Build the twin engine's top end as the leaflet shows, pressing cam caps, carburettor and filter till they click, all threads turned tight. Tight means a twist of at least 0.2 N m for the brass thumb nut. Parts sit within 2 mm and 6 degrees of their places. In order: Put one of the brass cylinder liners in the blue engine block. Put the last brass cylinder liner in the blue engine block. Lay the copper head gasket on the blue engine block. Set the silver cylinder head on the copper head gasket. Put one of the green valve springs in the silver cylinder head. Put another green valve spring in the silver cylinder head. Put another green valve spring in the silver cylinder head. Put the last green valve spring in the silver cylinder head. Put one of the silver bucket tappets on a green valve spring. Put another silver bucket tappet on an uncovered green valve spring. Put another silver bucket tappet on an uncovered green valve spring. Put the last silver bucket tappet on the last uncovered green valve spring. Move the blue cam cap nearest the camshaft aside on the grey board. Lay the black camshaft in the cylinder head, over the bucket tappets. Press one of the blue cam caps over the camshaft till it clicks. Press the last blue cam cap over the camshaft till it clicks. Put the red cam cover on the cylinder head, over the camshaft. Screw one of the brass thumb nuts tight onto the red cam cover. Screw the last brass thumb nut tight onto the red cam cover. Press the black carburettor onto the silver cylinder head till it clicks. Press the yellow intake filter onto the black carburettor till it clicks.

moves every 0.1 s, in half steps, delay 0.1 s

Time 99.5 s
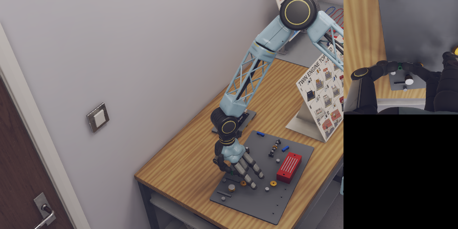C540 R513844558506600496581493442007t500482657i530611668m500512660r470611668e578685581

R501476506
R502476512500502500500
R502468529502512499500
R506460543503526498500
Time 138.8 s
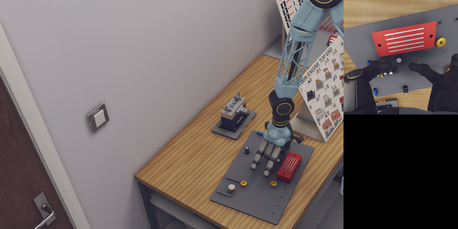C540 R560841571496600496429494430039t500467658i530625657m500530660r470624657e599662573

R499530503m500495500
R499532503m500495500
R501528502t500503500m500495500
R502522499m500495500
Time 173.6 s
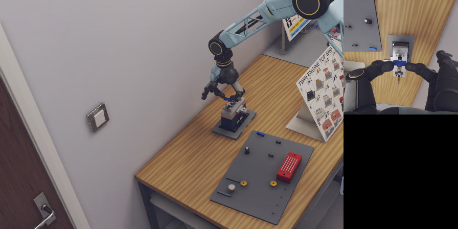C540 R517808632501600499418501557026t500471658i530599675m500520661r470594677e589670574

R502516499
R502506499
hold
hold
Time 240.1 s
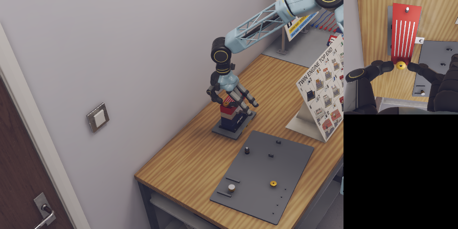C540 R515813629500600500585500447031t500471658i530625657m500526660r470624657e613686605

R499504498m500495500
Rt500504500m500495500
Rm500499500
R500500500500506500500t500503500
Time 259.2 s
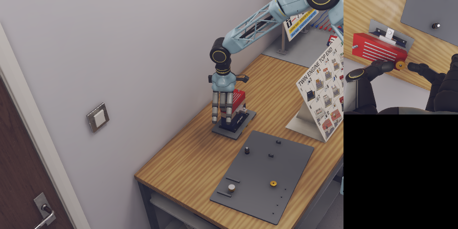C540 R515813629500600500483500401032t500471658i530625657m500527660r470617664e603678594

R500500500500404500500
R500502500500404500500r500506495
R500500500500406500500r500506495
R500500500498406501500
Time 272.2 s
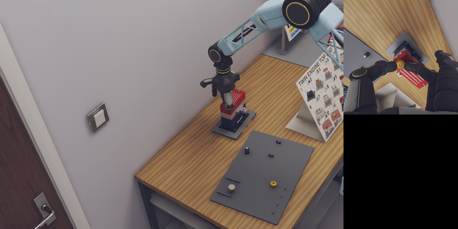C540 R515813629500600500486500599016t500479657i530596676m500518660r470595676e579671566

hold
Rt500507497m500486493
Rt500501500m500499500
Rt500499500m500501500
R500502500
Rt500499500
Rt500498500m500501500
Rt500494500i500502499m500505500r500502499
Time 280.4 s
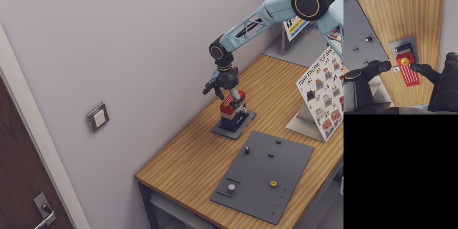C540 R517807624500600500443500582046t500464658i530619662m500534660r470619661e586667568

R547500380500472500500i500504496
R553508370500468500500r500501499
R555514369499468498500
R555520369499468498500
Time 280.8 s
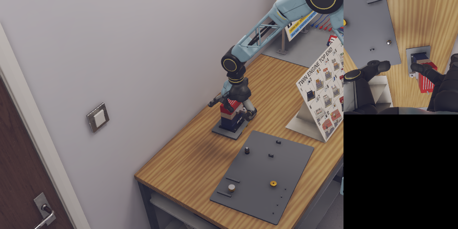C540 R527807600499600501429499570048t500463658i530624657m500534660r470624658e593656557

R551526370499466498500
R552532372497466499500r500502498
R553538374497468499500
R552548377497468499500
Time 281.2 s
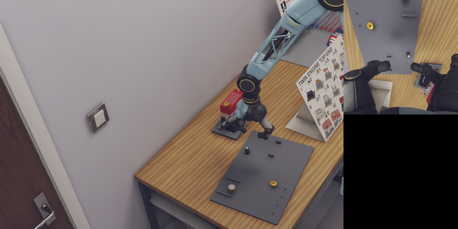C540 R537813574500600500414499552048t500463658i530624657m500534660r470623659e597649548

R549556379499468498500
R545570388499468498500
R543580400500468500500
R532582427498472501500
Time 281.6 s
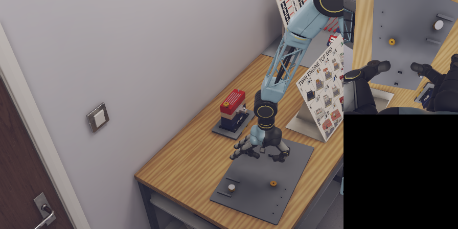C540 R547825551500600501405500531048t500463658i530624657m500534660r470623659e593649540

R519574453498480501500
R508556477497490499500
R504536491500496500500
R502518499
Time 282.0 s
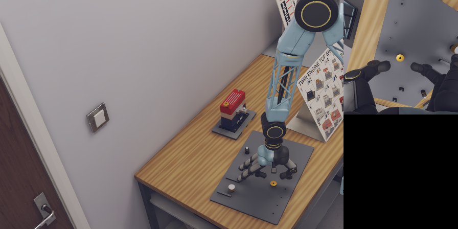C540 R550839542500600500402500519048t500463658i530624657m500535660r470623659e580657538

R502508499
R498504501
hold
hold
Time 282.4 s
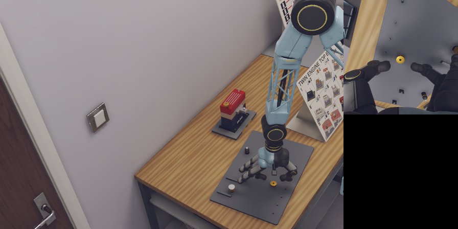C540 R550841542500600500402500519048t500463658i530624657m500535660r470623659e577659537

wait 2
R500508500t500503500m500497500r500502498
R500520500t500505500m500495500
R500530500t500504500m500495500
R502534499t500503500m500495500
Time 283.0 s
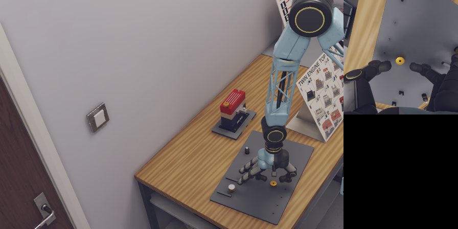C540 R550844542500600500402500519042t500466658i530624657m500531660r470622660e576661538

R502528499t500505500m500495500
R502522499t500505500m500495500
R500514500t500505500m500495500
R500508500m500495500
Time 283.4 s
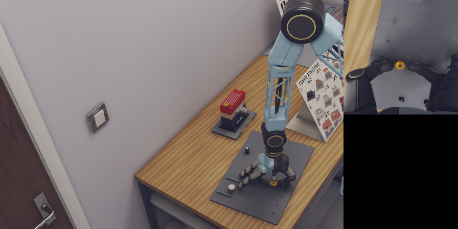C540 R550849542500600500402500519031t500471658i530624657m500525660r470622660e570665538

Rt500503500m500495500
Rt500503499m500495500
Rt500504499m500495500
Rt500504500m500495500
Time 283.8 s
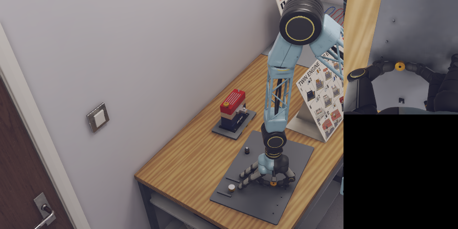C540 R550850542500600500402500519022t500474658i530624657m500520660r470622660e569666538

Rt500500499m500498499
Rt500502498i500496504m500495497r500500499
Rt500504497i500493506m500491495r500496503
R500496500t500505497i500493506r500493506
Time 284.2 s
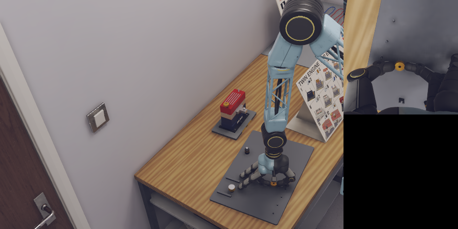C540 R550850542500600500402500519020t500475658i530623659m500518660r470619662e569666538

R500486500t500506498i500492506m500490496r500493505
R501472502t500506498i500492506r500494505
R500452504i500492506r500495503
R498430513499496498500i500492505r500494504
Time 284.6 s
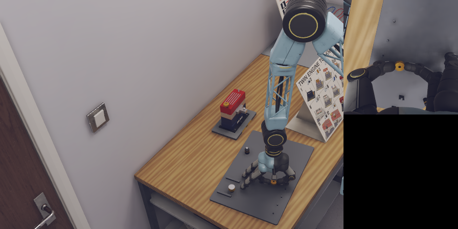C540 R550846542499600500402499519018t500475657i530613666m500517660r470611668e572664537

R496408525499494498500i500492505r500494504
R491398549500490500500i500492505r500494504
R486394577500488500500i500492504r500497502e599442518
R482404599499488498500e585458521
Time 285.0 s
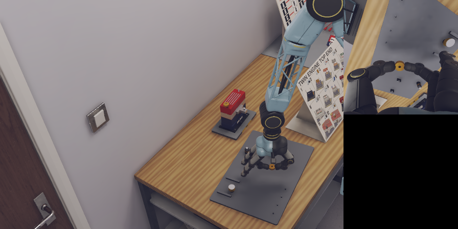C540 R549828549499600501401499514018t500475657i530603673m500517660r470604673e588652540

R478418616497488499500e570474534
R477436627499486498500i500496502r500501499e551492550
R478450636500486500500e534502557
R475462640500488500500r500499500e522512559
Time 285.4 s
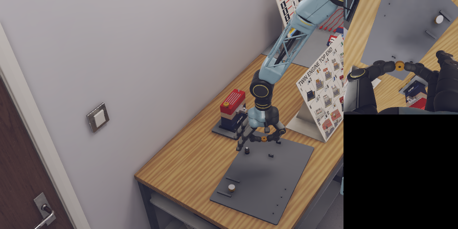C540 R545812572500600500400500504018t500475657i530597675m500517660r470604673e603646546

R475470640500488500500r500497501
R474478643500488500500i500499500r500496502
R474484643502486499500r500495502
R474490643503486501500
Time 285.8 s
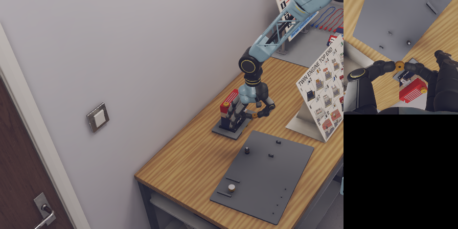C540 R540806600500600499400500496018t500475657i530595676m500517660r470601674e606650559

R474496643503486501500r500496502
R474500643501488502500m500490495r500497501
R474504643500488500500
R476506630502488499500
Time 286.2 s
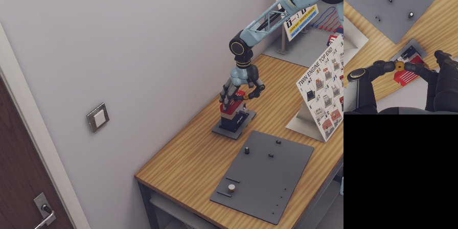C540 R535805629500600499401500486018t500475657i530594676m500517660r470595676e605659574

R483508608503490501500
R487506579
R491504553
R493502532503498501500
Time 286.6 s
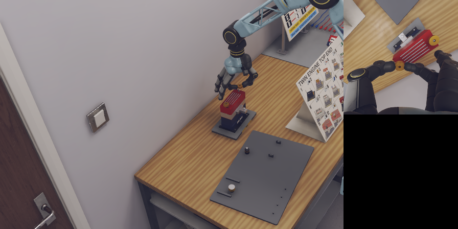C540 R532806649500600499402500481018t500475657i530594676m500517660r470595676e603670586

R496502514
hold
R501500502
hold
R500500500
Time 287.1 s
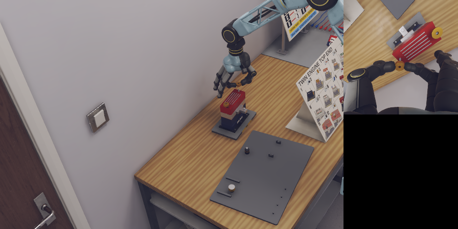C540 R531807652500600500402500480018t500475657i530594676m500517660r470595676e602673588

hold
hold
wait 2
R500504500
R499508498
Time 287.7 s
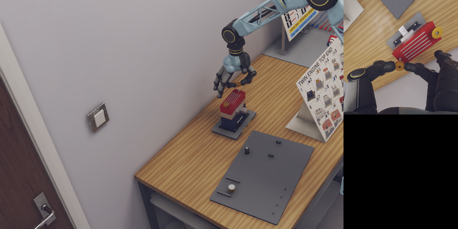C540 R531807652500600500402500480018t500475657i530594676m500517660r470595676e602673588

R499512498
R499512498
R499510498
R500510500
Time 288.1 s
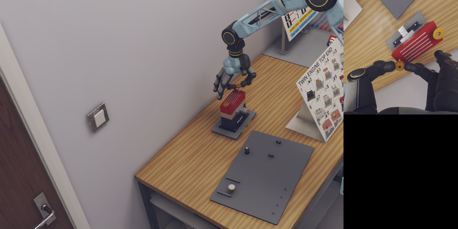C540 R531809652500600500402500480018t500475657i530594676m500517660r470595676e601674589

R500510500
R502512499
R500512500
R500510500
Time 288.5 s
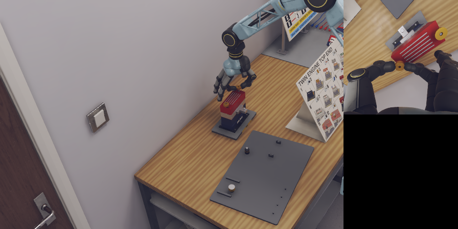C540 R531812652500600500402500480018t500475657i530594676m500517660r470595676e601674589

R500510500
R502510499
hold
hold
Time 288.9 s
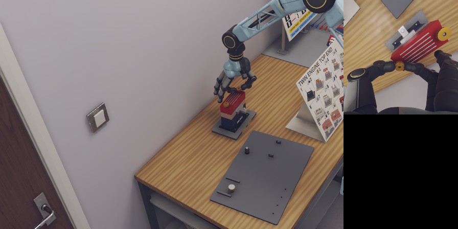C540 R531814652500600500402500480018t500475657i530594676m500517660r470595676e600676590

hold
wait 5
R500498500500540500500
R500498500500580500500
R498500501500602500500
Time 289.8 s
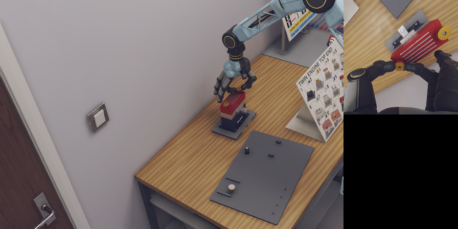C540 R531814652500600500401500488018t500475657i530594676m500517660r470595676e600676590

R500500500500602500500
R501500502500602500500
R500500500502602499500
R501500502502602499500
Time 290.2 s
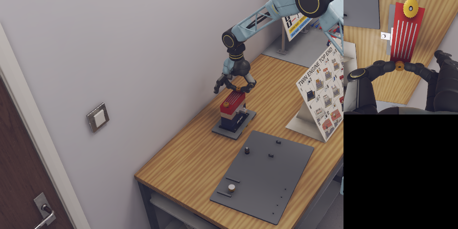C540 R531814653500600500417500555018t500475658i530594676m500517660r470595676e593675584

R501500502502602499500
R503500501501602502500
R503500501501600502500
R503500501500600500500
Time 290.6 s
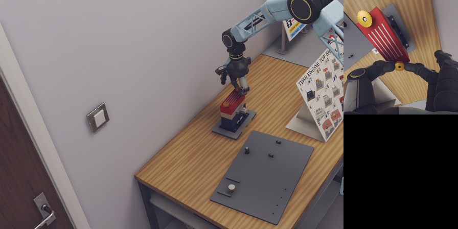C540 R531814653500600500473500596018t500475658i530594676m500517660r470595676e586675578

R503500501500600500500
R503500501502602499500
R503500501502602499500
R502500499500600500500
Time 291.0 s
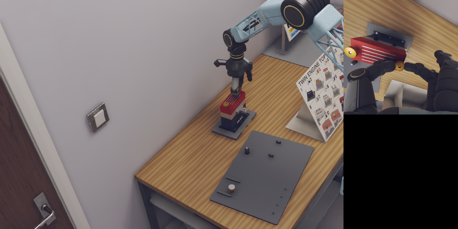C540 R532814653500600500542500591018t500475658i530594676m500517660r470595676e579676572

R502500499500600500500
R502500499500600500500
R502500499502602499500
R502500499502602499500
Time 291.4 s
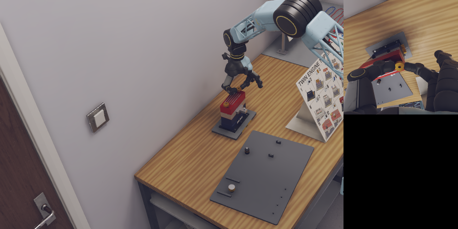C540 R532814653500600500591500541018t500475658i530594676m500517660r470595676e572679566

R502500499500600500500
R502500499500600500500
R502500499500600500500
R502500499502602499500
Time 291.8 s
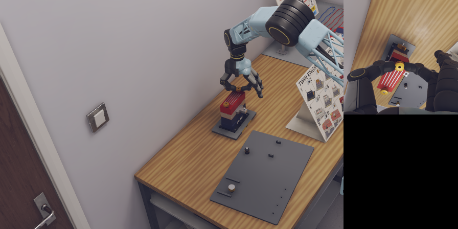C540 R532814652500600500596500472018t500475658i530594676m500517660r470595676e565682560

R502500499500594500500
R502500499500562500500
hold
hold
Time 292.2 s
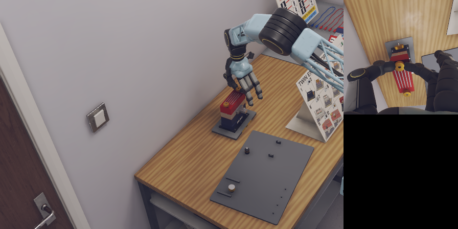C540 R532814652500600500562500422018t500475658i530594676m500517660r470595676e560686555

hold
R501496502t500503499m500495498
R498494501t500499500m500499500
R498492501m500501500
R497492502500492500500
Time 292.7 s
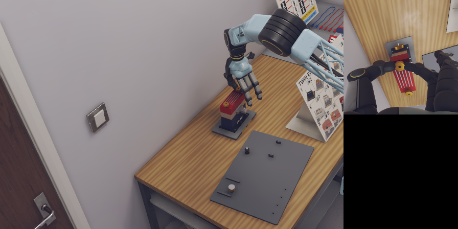C540 R532814652500600500561500421020t500475658i530594676m500518660r470595676e559687555

R497494502500460500500t500499500m500500499
R498498501500424500500t500498500m500500499
R500500500500402500500t500495500i500502499m500504499r500502499
R500500500498398501500t500496500i500515492m500507499r500515492
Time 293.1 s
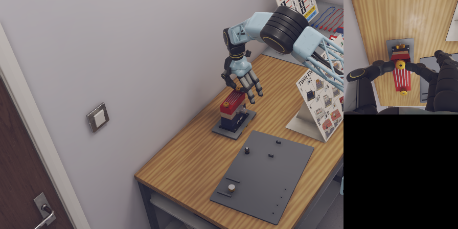C540 R531812652500600500579500439024t500474658i530594676m500521661r470595676e562684557

R499500498497400499500t500498500i500517491r500520489
R500500500500400500500t500501500i500516490m500503500r500519488
R500500500500400500500t500501500i500515489r500514490
R502500499498398501500i500513490r500510492
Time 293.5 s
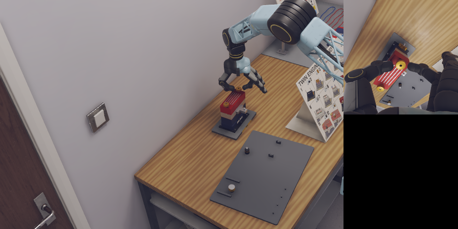C540 R531813652500600500600500505033t500471658i530611668m500527660r470613666e569680562

R500500500498398501500r500507494
R500498500500400500500i500505496
R501498497500400500500
R500500500500400500500r500501499
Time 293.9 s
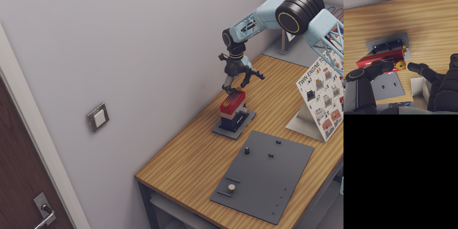C540 R531812652500600500572500569032t500471658i530623658m500527660r470623658e576677568

R501500502498400501500
R500500500498400501500
R499500498498400501500
R500500500500400500500
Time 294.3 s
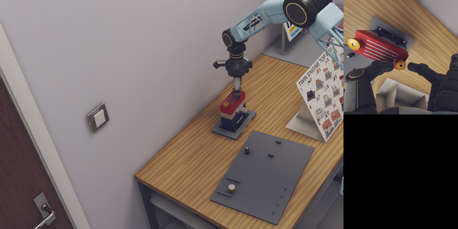C540 R531812652500600500510500600032t500471658i530624657m500527660r470624657e583675574

R500500500500400500500
R500500500500400500500
R500500500500400500500
R500498500498400501500
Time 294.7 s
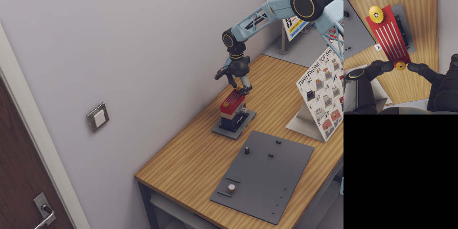C540 R531813652500600501443499582032t500471658i530624657m500527660r470624657e590674580

R502498499497400499500
R501500502500398500500
R500502500500398500500
R500500500500406500500
